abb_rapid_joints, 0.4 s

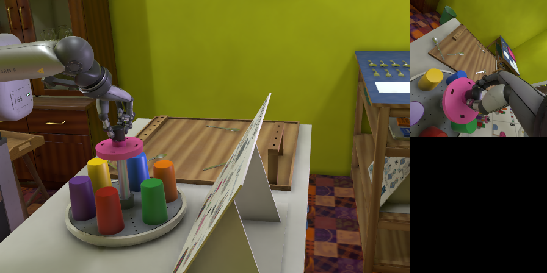R joints 125 64 61 93 -49 -67 -50, 492 -211 1005, 0 -2 -100, 33 94 -2, 21, tips 13 23 104, 20 57 106, 5 57 105, -9 34 52. Torso joints 724. Base. Camera 897 -1038 1336, -23 90 -37, 97 23 -4
MoveAbsJ [124.7,64.4,60.7,93.1,-48.9,-67.1,-50.5], vmax, fine, tool0;
g_MoveTo 21.4;
Set_thumb [12.6,23.0,104.2];
Set_index [20.3,56.6,105.6];
Set_middle [5.0,57.4,105.2];
Set_ring [-8.6,33.6,52.1];
Set_torso [723.9];
Set_base [0.0,0.0,0.0];

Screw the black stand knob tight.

MoveAbsJ [140.3,69.5,49.0,116.0,-91.4,-56.9,31.6], vmax, fine, tool0;
g_MoveTo 6.4;
Set_thumb [13.2,31.2,101.6];
Set_index [19.2,50.3,104.2];
Set_middle [4.6,51.4,103.0];
Set_ring [-8.7,34.7,48.9];
Set_base [0.1,0.2,0.0];
